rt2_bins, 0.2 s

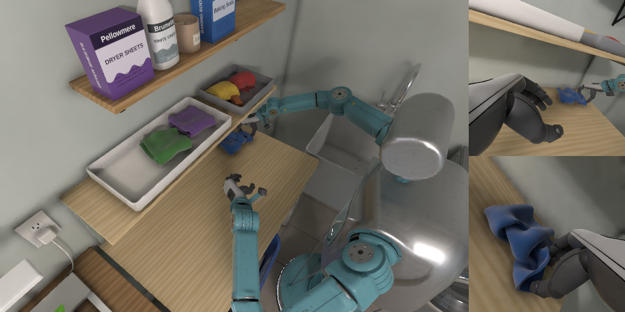R 698 -250 883, 4 1 -100, 96 26 4, 41, tips 15 19 125, 21 75 125, 4 75 125. L 479 122 1053, 0 -85 -53, -100 0 1, 41, tips 15 -19 124, 21 -75 126, 4 -75 125. Base. Camera 229 590 1787, 36 -56 -75, -82 -57 3

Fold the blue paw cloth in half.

0 128 129 127 128 128 128 146 128 128 128 128 128 128 128 128 128 128 128 128 128 128 128 146 128 128 128 128 128 128 128 128 128 128 128 128
